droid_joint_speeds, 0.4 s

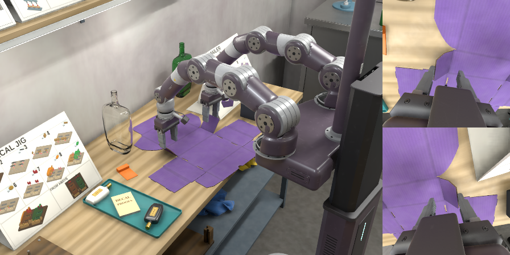R joints -5 68 10 59 5 41 2, 579 -131 852, 1 6 -100, -1 -100 -6, 56. L joints -5 69 11 57 4 43 2, 580 134 851, 0 -5 -100, 0 -100 5, 56. Torso joints 774. Base. Camera -522 1204 1882, 57 -63 -53, -74 -67 -1

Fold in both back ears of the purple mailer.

[-0.10, -0.05, -0.01, -0.01, 0.35, 0.06, -0.14, 0.43, -0.11, -0.04, -0.01, -0.01, 0.33, 0.06, -0.11, 0.44, -0.001, 0.000, 0.000, 0.000]
